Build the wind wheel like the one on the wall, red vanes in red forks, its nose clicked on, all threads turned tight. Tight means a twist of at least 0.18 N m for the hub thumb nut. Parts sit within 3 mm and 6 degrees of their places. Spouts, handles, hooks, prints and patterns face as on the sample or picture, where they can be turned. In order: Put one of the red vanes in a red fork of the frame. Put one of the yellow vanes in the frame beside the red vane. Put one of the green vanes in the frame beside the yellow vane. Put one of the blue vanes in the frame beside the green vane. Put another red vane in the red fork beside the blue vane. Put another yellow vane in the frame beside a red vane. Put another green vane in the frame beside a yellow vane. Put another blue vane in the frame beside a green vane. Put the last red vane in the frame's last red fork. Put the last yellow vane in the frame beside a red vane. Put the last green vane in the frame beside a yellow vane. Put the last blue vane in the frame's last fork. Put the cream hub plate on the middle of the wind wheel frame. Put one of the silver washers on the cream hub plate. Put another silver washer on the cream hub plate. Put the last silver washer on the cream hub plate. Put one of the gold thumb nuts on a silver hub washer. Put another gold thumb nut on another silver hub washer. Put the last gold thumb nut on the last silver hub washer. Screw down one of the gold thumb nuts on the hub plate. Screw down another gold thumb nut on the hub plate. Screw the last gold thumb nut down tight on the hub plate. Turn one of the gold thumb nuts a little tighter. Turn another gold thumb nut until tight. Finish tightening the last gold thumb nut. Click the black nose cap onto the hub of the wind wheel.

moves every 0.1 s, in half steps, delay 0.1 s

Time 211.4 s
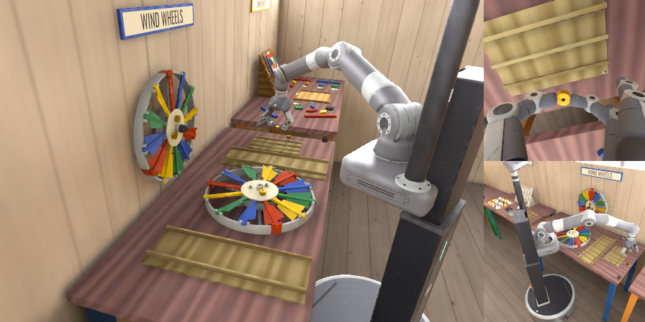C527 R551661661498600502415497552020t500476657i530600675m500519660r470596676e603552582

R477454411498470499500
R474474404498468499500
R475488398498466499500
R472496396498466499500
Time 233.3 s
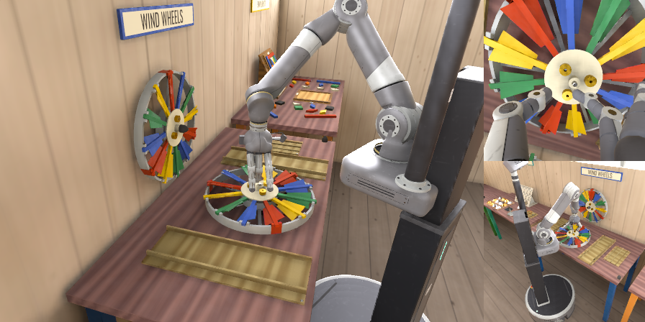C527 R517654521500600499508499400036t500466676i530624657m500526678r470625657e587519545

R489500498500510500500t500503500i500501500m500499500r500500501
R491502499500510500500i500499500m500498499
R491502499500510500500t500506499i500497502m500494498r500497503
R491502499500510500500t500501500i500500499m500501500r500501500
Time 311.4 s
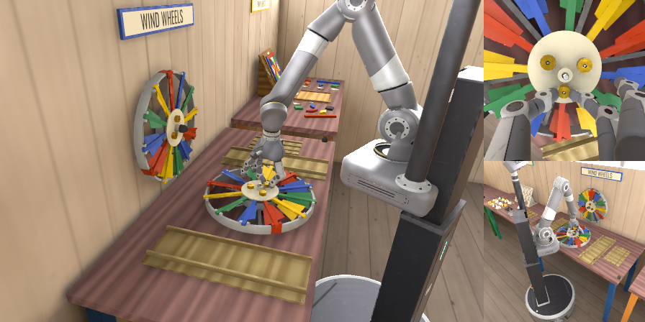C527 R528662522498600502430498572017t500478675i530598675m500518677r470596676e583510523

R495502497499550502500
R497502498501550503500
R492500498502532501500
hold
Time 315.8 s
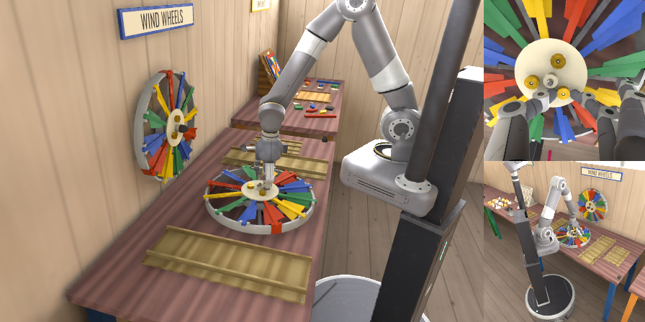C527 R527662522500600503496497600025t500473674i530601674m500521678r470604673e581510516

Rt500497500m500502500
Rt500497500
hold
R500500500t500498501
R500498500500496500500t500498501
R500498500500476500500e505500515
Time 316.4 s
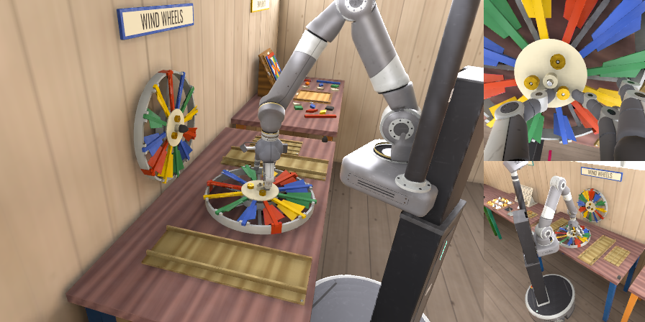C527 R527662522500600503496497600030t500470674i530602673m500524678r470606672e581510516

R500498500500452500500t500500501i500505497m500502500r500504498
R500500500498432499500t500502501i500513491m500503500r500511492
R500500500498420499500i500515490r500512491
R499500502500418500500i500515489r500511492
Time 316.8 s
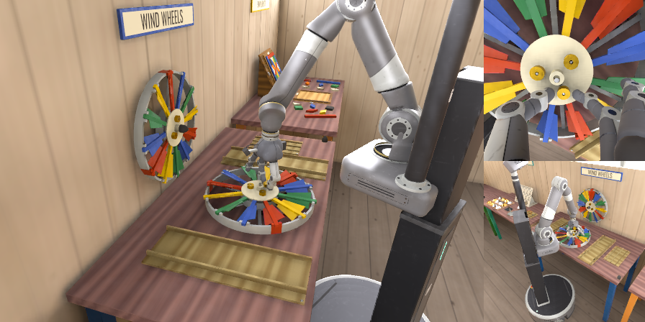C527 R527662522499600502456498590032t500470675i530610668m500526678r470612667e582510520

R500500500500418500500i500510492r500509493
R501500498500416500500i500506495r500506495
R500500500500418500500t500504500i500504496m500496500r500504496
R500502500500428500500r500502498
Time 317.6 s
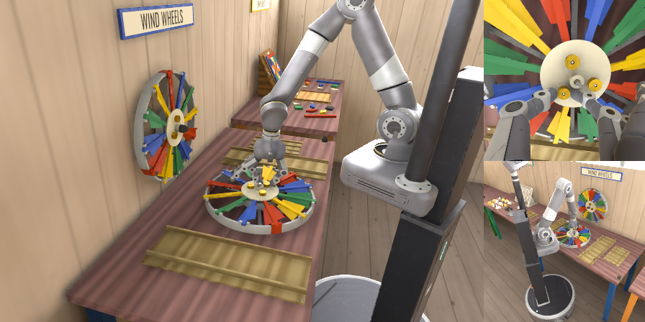C527 R527662522497600500401497511024t500475675i530624657m500522678r470622660e585512530

R499502502500534500500m500501500
R500502500500546500500t500511497i500498502m500485494r500501499e494498490
R501502498500552500500t500522492i500496504m500469485r500498502
R500502500500554500500t500529487i500493506m500458476r500494505
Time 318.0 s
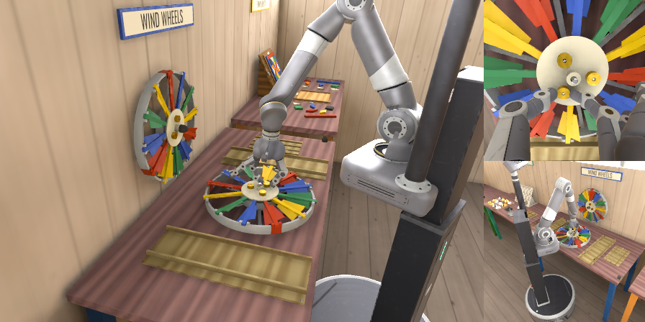C527 R527662522498600501407498536020t500476675i530623657m500519677r470621660e584511528

R498502499502554501500i500492506m500459477r500492506
R498502499501548503500i500492506r500491506
R498502499499540502500t500527488i500492506r500493505
R498502499500526500500i500492505r500492505
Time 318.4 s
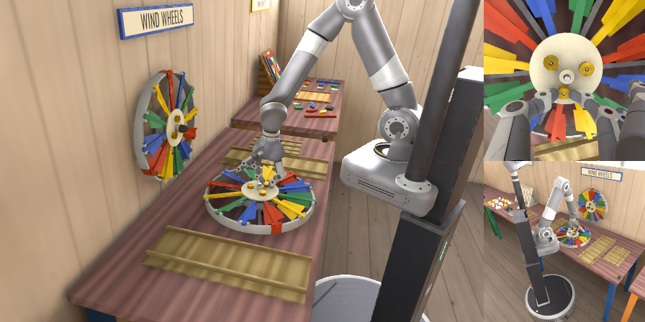C527 R527662522498600502426497567018t500477674i530615665m500518677r470611667e583511524

Ri500492505r500492505
Ri500492505r500493504
Ri500492505r500494503
Ri500492504r500495502
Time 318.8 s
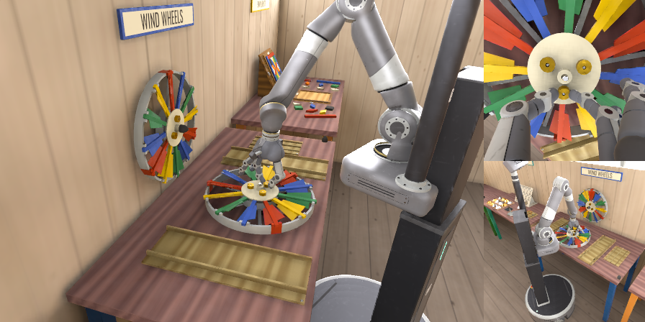C527 R527662522498600502431498572018t500477674i530605671m500518677r470603673e583510523

Ri500491504r500495502
Rr500495502
R499502502500504500500
R499502502500522500500
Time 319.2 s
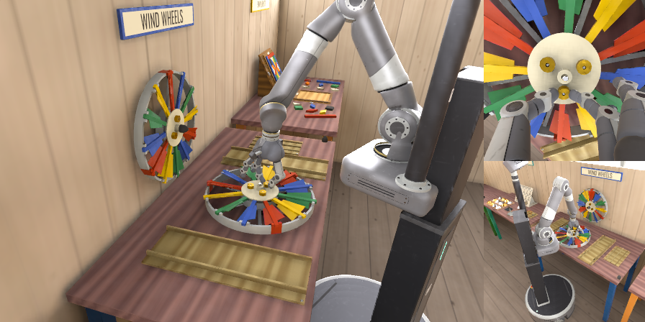C527 R527662522498600502431498572018t500477674i530596675m500518677r470597675e583510523

R499502502500540500500
R499502502502548501500
R499502502502546501500
R497500501500530500500
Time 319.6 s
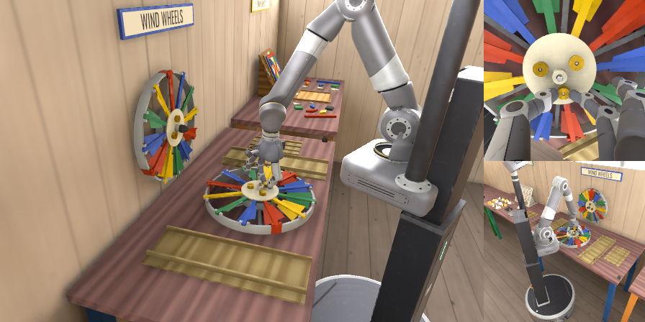C527 R527662522499600502453497588018t500477674i530595676m500518677r470596676e582510521

hold
R499502502
hold
hold
R499502502502522501500
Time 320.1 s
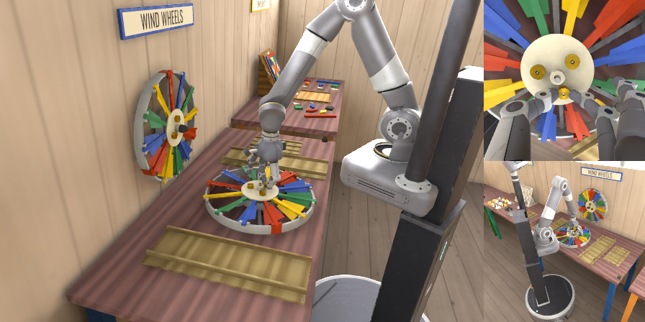C527 R527662522499600502460498592018t500477674i530595676m500518677r470596676e582510520

R499502502502542501500
R499502502500550500500
R499502502500548500500
R499502502502532501500
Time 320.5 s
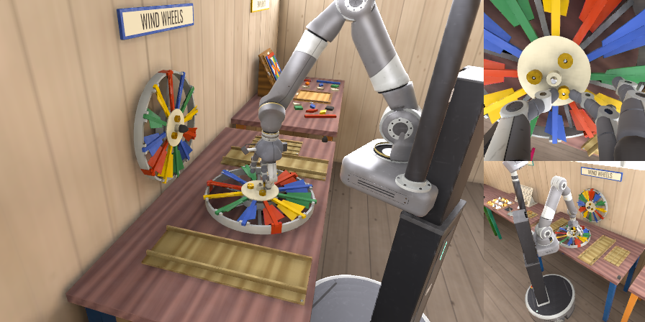C527 R527662522500600502483498599018t500477674i530595676m500518677r470596676e581510517

hold
hold
Rt500521492m500468485
Rt500507498m500488496
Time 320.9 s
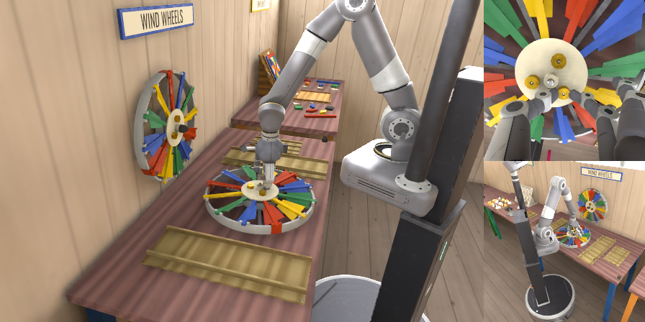C527 R528662522500600503496497600019t500477675i530595676m500519677r470596676e581510516

Rt500499500m500501500
Rt500498500m500502500
Rt500497500m500503500
Rt500497500
Rt500497500i500502499m500503500r500502499
hold
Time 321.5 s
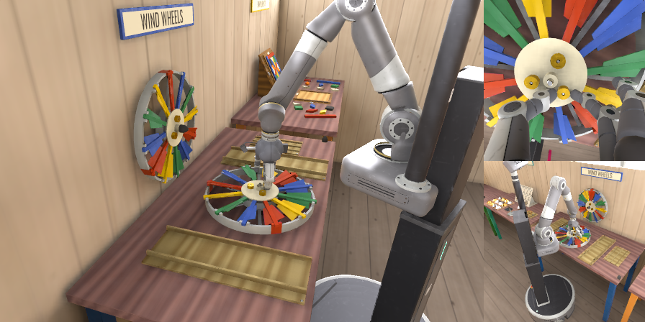C527 R528662522500600503496497600025t500474674i530595676m500522677r470596676e581510516

Rt500497501
R498500499
R498498499500496500500
R498498499500476500500
R500500500500452500500t500499500
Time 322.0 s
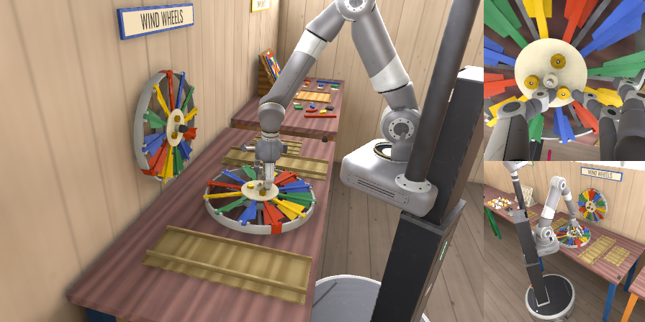C527 R527662522500600503495497600028t500472675i530597675m500524677r470597675e581510516

R502500501498432499500t500501500i500511495m500502500r500510495e510504531
R500500500498422499500t500501500i500516491r500514492
R499500502499418502500t500500501i500518490r500517489
R500500500499416502500i500514490m500501501r500515490
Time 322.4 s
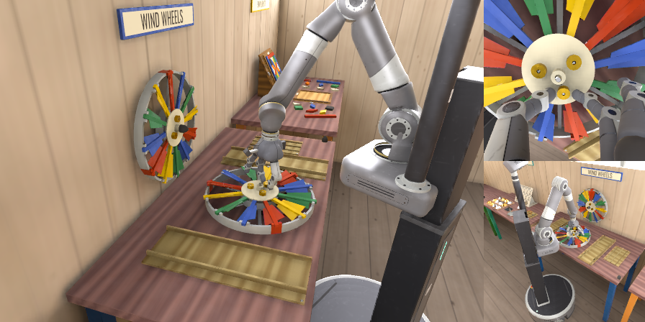C527 R527662522499600502449498586030t500472675i530606671m500525678r470605671e583510521

R500500500500418500500t500499501i500511492r500511492
R500500500500420500500t500503500i500507494m500497500r500509493
R500502500500428500500t500505500m500495500
R502502501500442500500m500495500r500504497
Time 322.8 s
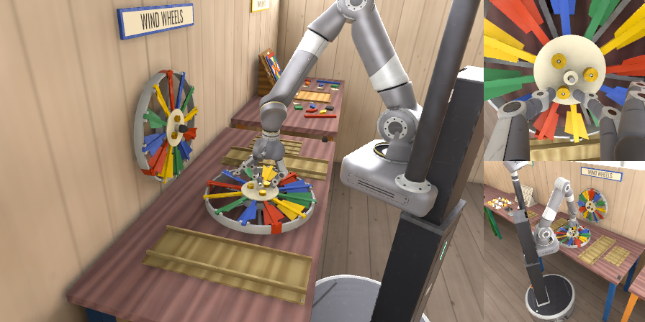C527 R527662522497600501408497538031t500472676i530620661m500526678r470621660e585511527

R500502500500468500500t500504500i500502498m500495500
R499504502t500499500m500495500
R499504502500514500500t500505498m500492497
R499504502500534500500t500516494i500498502m500476489r500496503
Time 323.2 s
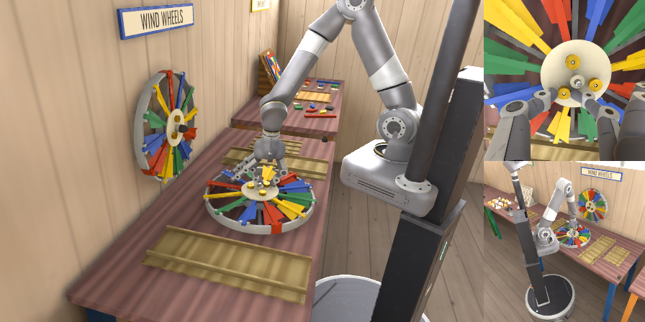C527 R527662522498600500401498511023t500475676i530623658m500521679r470625657e585512530

R500502500500546500500t500527488i500495504m500462479r500492506
R500502500502552501500t500529487i500492507m500459477r500493506
R499502502501554503500i500491507m500459477r500492506
R500500500499554502500i500492506r500492506
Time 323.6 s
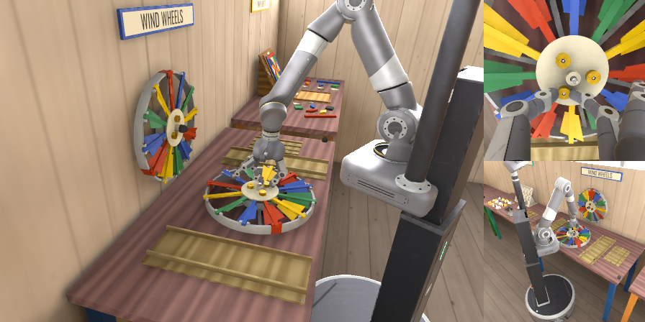C527 R527662522498600501409498540018t500478675i530618663m500519677r470618662e584511526

R498500499500550500500i500493505r500492506
R497502498500540500500i500495503r500492505e494500490
R495502497502524501500i500496502r500492505
Ri500496502r500492505
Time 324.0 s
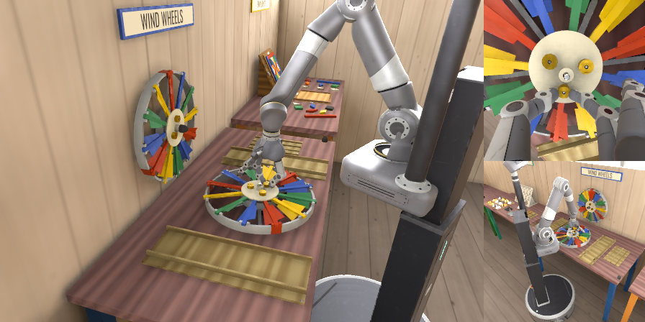C527 R528662522499600502428498569017t500478674i530609670m500518677r470609669e583511524

Ri500495503r500492504
R493500496499502502500i500494503
hold
Ri500496502r500496502
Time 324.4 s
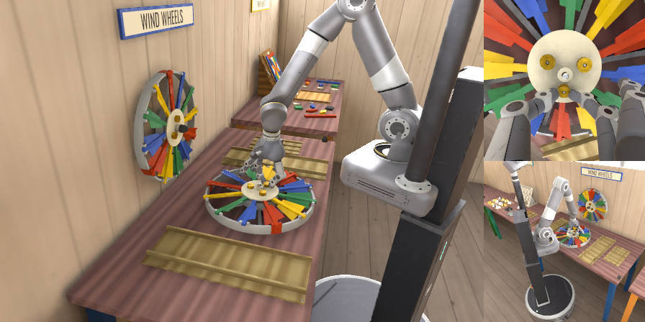C527 R528662522499600502430498572017t500478674i530603673m500518677r470599674e583510523

Ri500496502r500496502
hold
hold
Ri500498501
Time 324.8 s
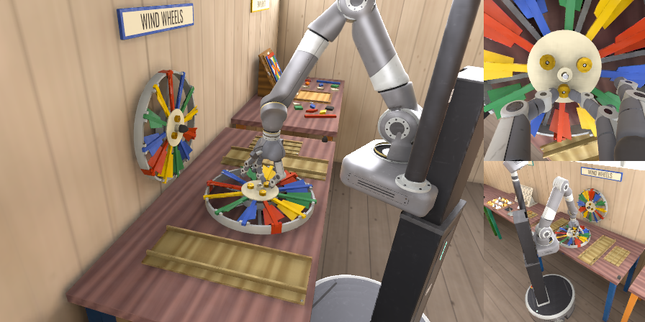C527 R528662522498600502430498572017t500478674i530598675m500518677r470595676e584510523

hold
hold
hold
Rt500516494m500477490
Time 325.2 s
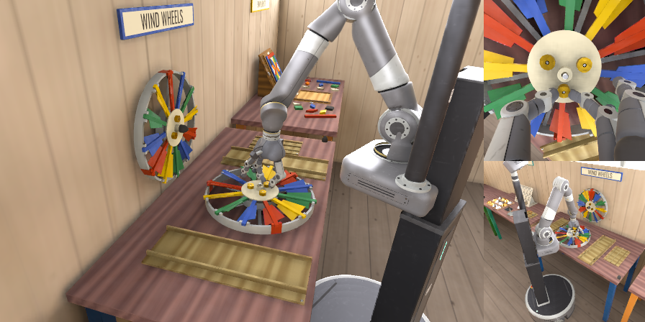C527 R528662522498600502431498572018t500477675i530596676m500518677r470595676e583510523

Rt500501500m500497500
Rt500499500m500501500
Rt500498500m500502500
Rt500497499m500503499
hold
Rt500498500m500502500
Rt500498500
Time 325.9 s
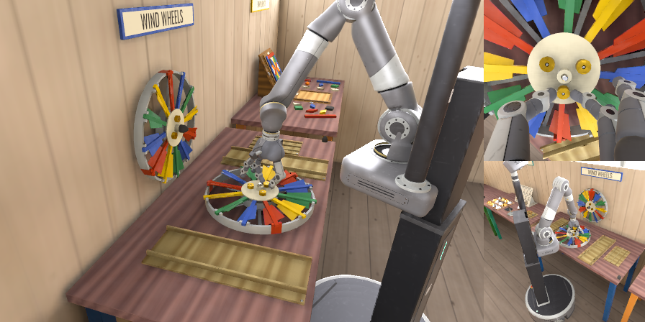C527 R527662522498600502431497572025t500473674i530596676m500522677r470595676e583510523

hold
hold
Rt500502502i500529481m500497501r500530480
hold
Rt500502501m500496500
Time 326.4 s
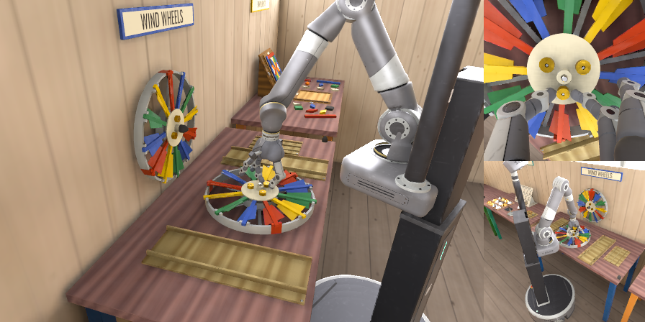C527 R527662522498600502431497572026t500473675i530612668m500522678r470610668e583510523

Rt500504500m500495500
R500504500500508500500t500505500m500499500
R500504500500522500500t500504499m500494498
R500504500500536500500t500514495i500499501m500477490r500496504
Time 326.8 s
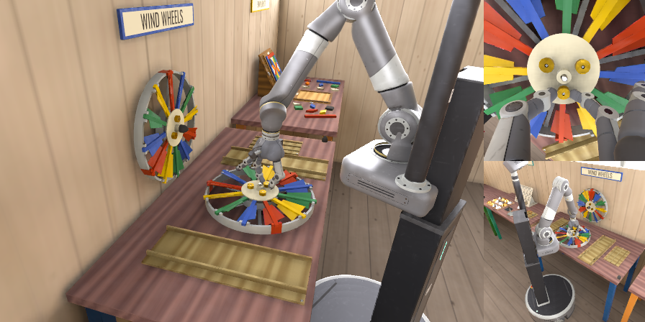C527 R527662522498600501434498575022t500475676i530623659m500521679r470624657e583510523

R499504502502546501500t500523489i500495504m500461479r500493506
R499502502502552501500t500528487i500492507m500456474r500493506
R500502500502554501500i500491507m500458475r500492506
R499502502500552500500i500492506m500457475r500492506
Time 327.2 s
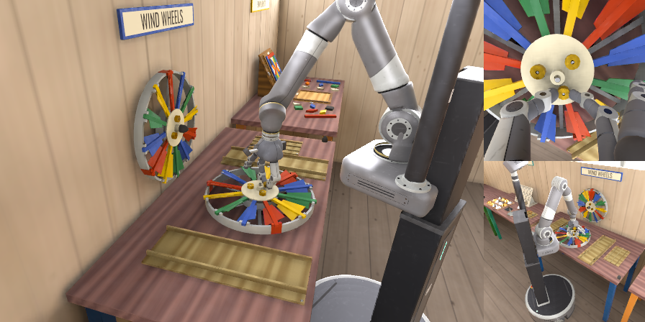C527 R527662522499600502464498593018t500477675i530617664m500518678r470618662e582510520

R496502500500546500500i500492506r500492506
R491500499502534501500i500493504r500492505
R491500499i500496503r500492505
Ri500498501r500492505
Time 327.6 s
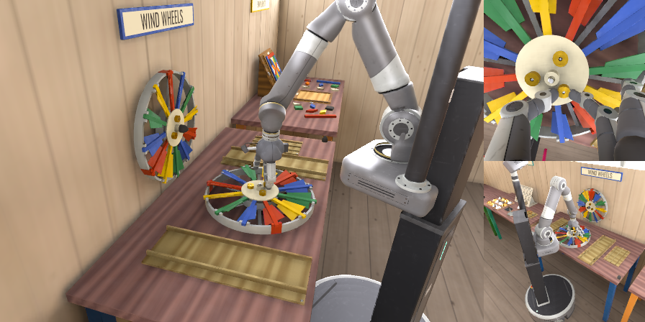C527 R528662522500600502492498600017t500477675i530607671m500518677r470608669e581510517

Ri500497502r500492505
Ri500499500r500493504
hold
hold
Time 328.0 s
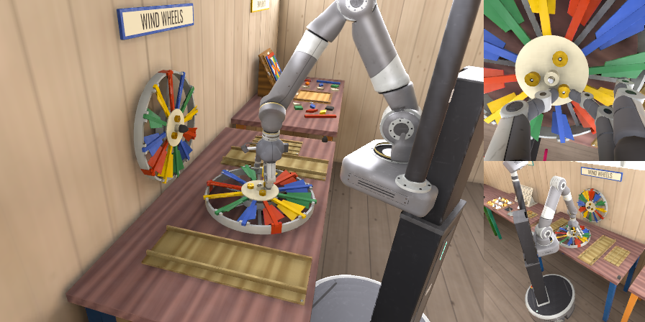C527 R528662522500600502492498600017t500477675i530602674m500518677r470599675e581510516

Rt500515495i500504498m500475489r500500499
Rt500501500i500501500m500497500r500501499
R491498499t500499500m500501500r500502499
Rt500498500m500502500
Rt500497499m500503499
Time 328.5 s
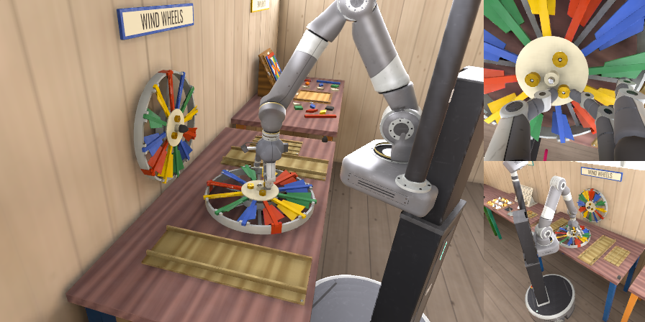C527 R528662522500600503492497600021t500475675i530602674m500520678r470599674e581510516

Rt500497499
Rt500496500i500506496m500505500r500504498
Rt500498500i500509494r500511494
R502496501t500501501i500524482m500502500r500524483
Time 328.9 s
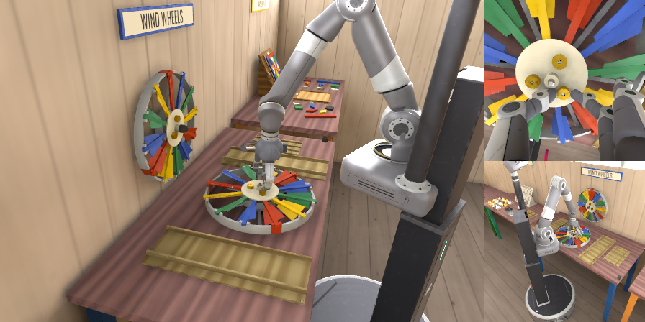C527 R527662522500600503493497600029t500472675i530601675m500524678r470602673e581510516

R502486501t500502500i500523483m500494498r500519486
R500474500500498500500t500501501i500519485m500500501r500513489
R496468500500486500500t500503499i500508493m500492498r500503497
R491466499500470500500t500500501i500504496m500503501r500502498
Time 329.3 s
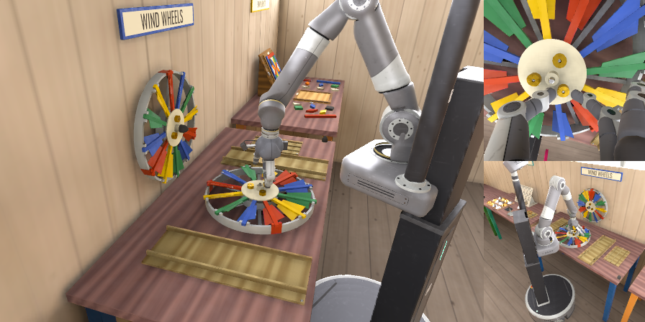C527 R527659522500600503492497600026t500473675i530621661m500522677r470622659e584508515

R488478500499452497500i500504496e513496517
R484488500499438497500
R482496499499430497500i500503497
R481500496498428499500
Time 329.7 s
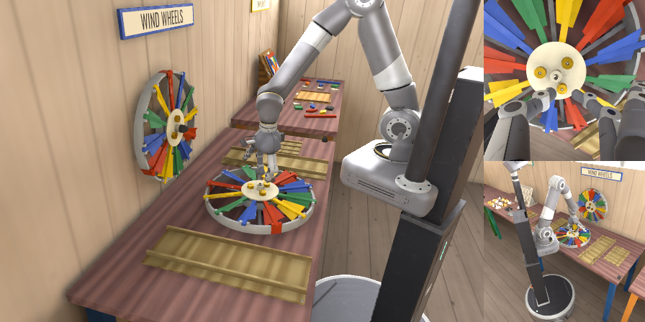C527 R524653522500600502452498588029t500473676i530621660m500525678r470624657e587508519

R481502496498428499500
R479500500498428499500i500503497
R480500498501428498500
R482500499501428498500i500503497
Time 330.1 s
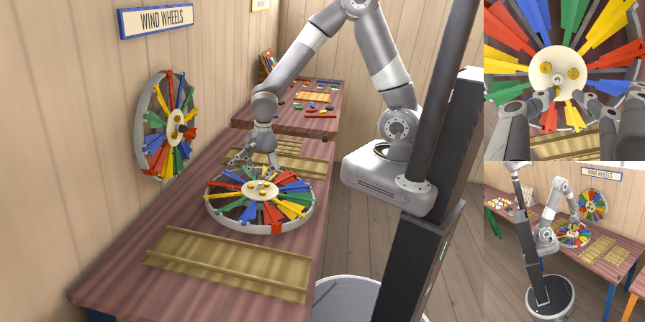C527 R520653521500600501413499549029t500473676i530619662m500525678r470624657e585510524

R482500499498428499500i500503497
R482500499498428499500i500503497
R480500498500428500500i500503497
R481500496500428500500e494516531
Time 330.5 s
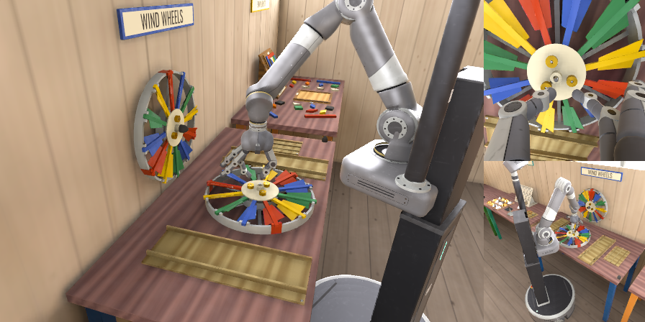C527 R516653521500600501400500501029t500473676i530617664m500525678r470624657e583512528

R482500499500428500500i500505496
R481500501498428499500i500506495
R480502498498428499500i500505496
R480504498500430500500i500505496
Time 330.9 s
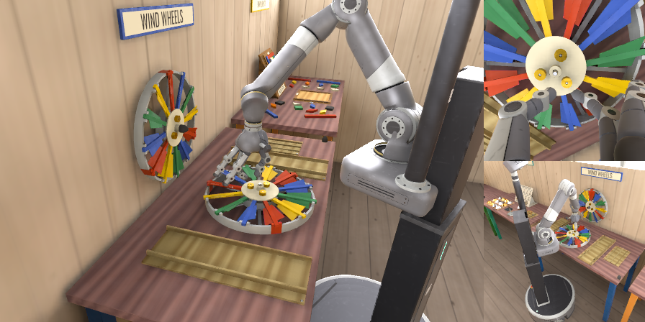C527 R512653520500600500415500447029t500473676i530618663m500525678r470624657e582516535

R483510497500430500500i500505496
R483514497500434500500i500505496
R487522499500448500500
R491526499499464502500
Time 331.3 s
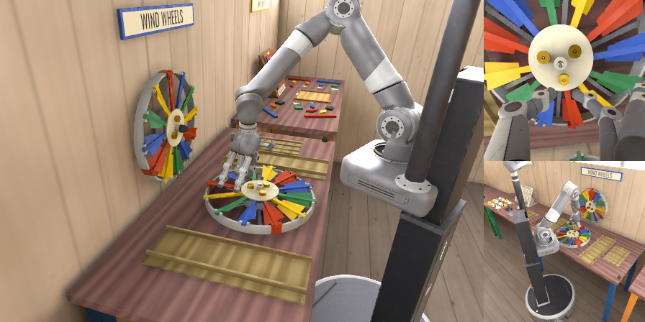C527 R508655520500600500454500411029t500473676i530623659m500525678r470624657e579521540

R494524499499482502500i500502498
R498520499
R500512500
hold
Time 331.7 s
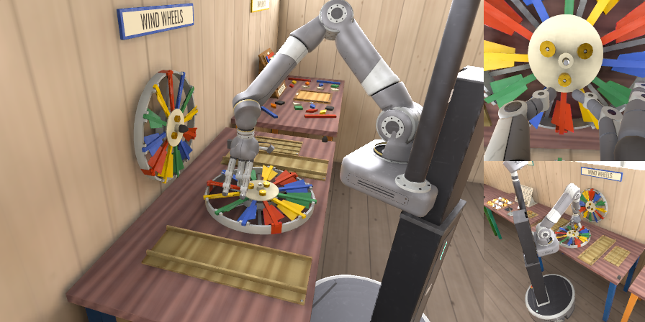C527 R506661520500600500470500404029t500473676i530623659m500525678r470624657e575524543

R502500501
hold
hold
R507500500500476500500t500498500m500502500
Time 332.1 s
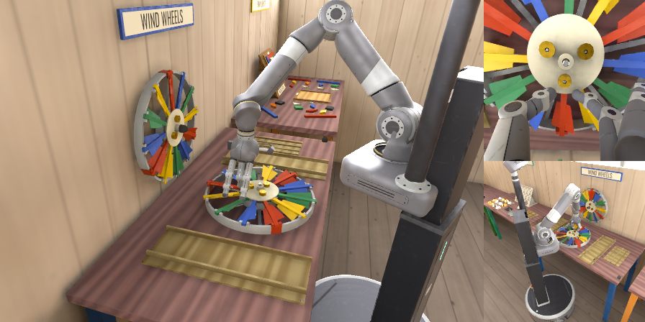C527 R506661520500600500470500405029t500473676i530623659m500525678r470624657e575525543

R514500496498452499500
R520502493498438499500
R522502494498430499500t500505500i500502498m500496500
R520502493498434499500m500495500e512510528
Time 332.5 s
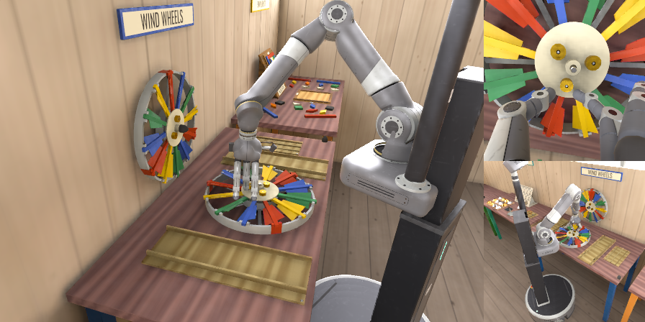C527 R509662519500600499501499400032t500471676i530623659m500527678r470624657e577525545

R516502496497446501500t500505500m500495500e509510524
R510504499497470501500t500505500m500501500
R503504499498494499500t500505500m500502500
R501504498501516498500t500505498i500502498m500492497
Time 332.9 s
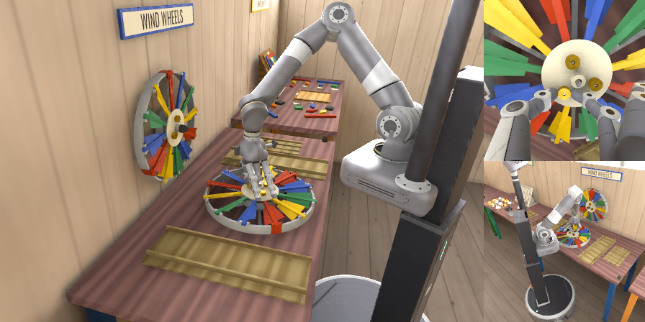C527 R512662518500600498540498408024t500476676i530622659m500523678r470624657e579526549

R501504498500532500500t500516494i500499501m500474490r500495505
R502504497498544499500t500525488i500495504m500460480r500493506
R501502498498554499500t500528486i500492506m500458477r500493506
R501502498498556499500i500491507m500459478r500490508
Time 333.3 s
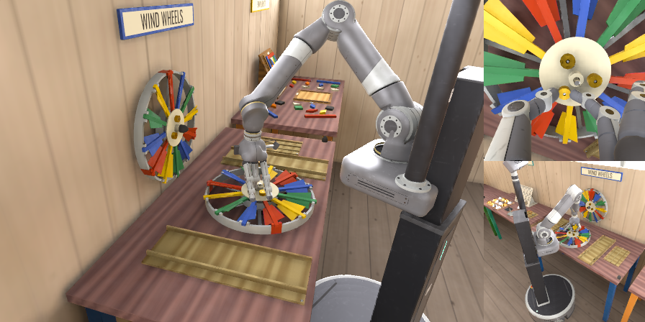C527 R512662518500600498521498402019t500478675i530620661m500520677r470622660e579525548

R503502499498556499500i500492506r500494505
R505502499498550499500t500527487i500492505m500460478r500496503
R505502499500542500500r500497502
R504502498500526500500i500495503
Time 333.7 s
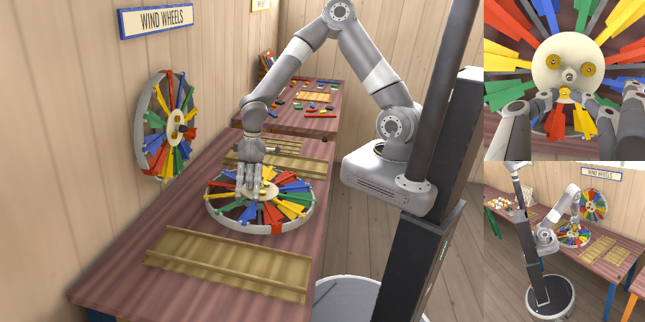C527 R512662518499600497483497402018t500479675i530609669m500520677r470610669e579523544

Ri500493504r500498501
hold
Rr500497501
Ri500497501r500496502
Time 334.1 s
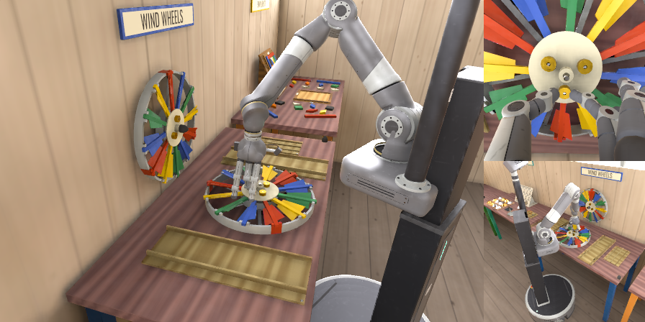C527 R512662518499600498473497404018t500479675i530602673m500520677r470608670e579522543

Ri500497501r500495503
R504502498498506499500i500497501r500493503
R504502498498522499500i500496501r500495503
R502504497501540498500i500497501r500496502
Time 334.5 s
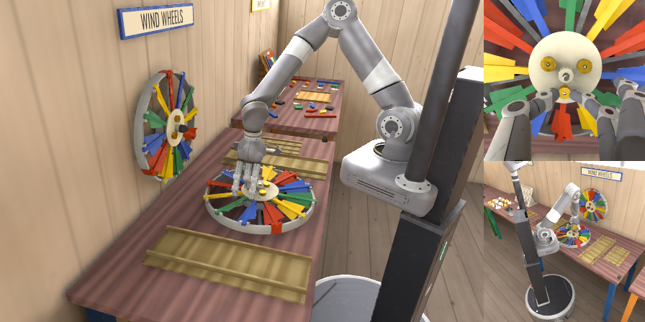C527 R512662518499600497470497405018t500479675i530597675m500520677r470600674e579522543

R502502497501550498500r500496502
R502502497500548500500r500498501
R502502497500530500500
R502502497r500498500
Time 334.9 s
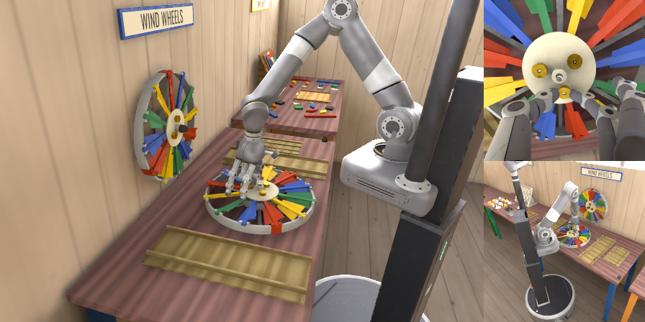C527 R512662518498600499442498419018t500479675i530595676m500520677r470597676e578521539

R502502497498504499500
hold
hold
Rt500514494m500478491
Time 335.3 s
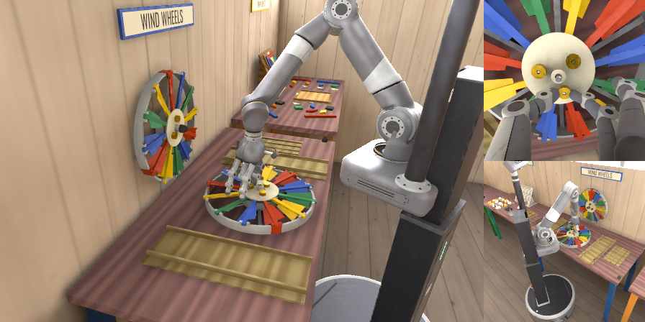C527 R512662518498600498441498420017t500479675i530595676m500519677r470595676e578520539

Rt500501500m500499500
R502500497t500499500m500501500
Rt500498500m500502500
Rt500497500m500503500
Rt500497500
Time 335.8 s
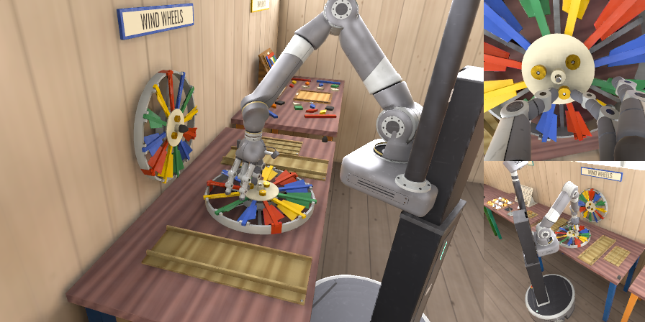C527 R512662518499600498440498420023t500476675i530595676m500522677r470595676e578520539

hold
hold
Ri500502499r500502499
R499498502t500501500i500504498m500499500r500504499
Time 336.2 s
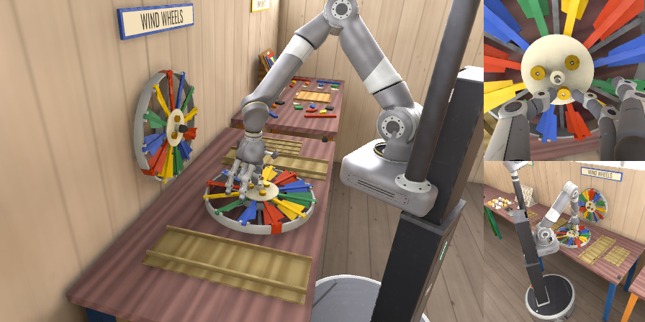C527 R512662518499600498440498420027t500474675i530595676m500524678r470595676e578520539

R500486500
R501474498500502500500i500512494r500512494e518490501
R508466491500512500500t500499500i500515491m500501500r500516490
R515466481500526500500i500516490r500519487
